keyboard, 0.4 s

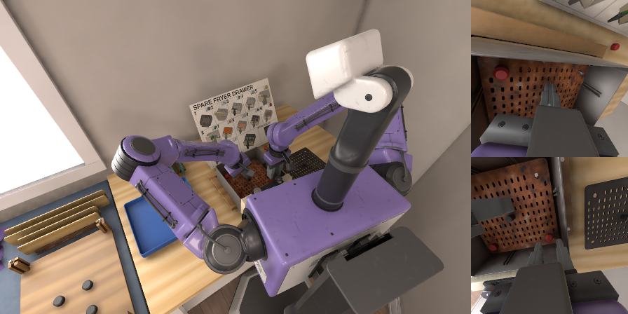R 152 710 588, 0 100 1, 84 -1 54, 28. L 41 759 623, 36 90 24, 76 -43 49, 0. Base. Camera 796, 0 72 69, 100 1 0

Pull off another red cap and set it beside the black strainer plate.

R> f30 s1
